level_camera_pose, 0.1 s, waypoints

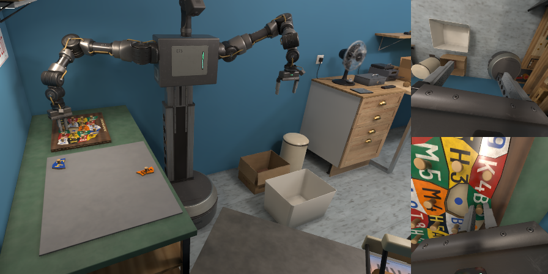R -775 683 1343, 0 100 0, -66 0 -75, 18. L 495 461 1501, 0 100 0, -94 0 -35, 110. Base. Camera 718, 2 46 89, 100 -4 0
R306671586500600500434500425018 L624615625500600500406500465110 B500500500

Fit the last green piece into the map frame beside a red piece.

R306671586500600500433500426030
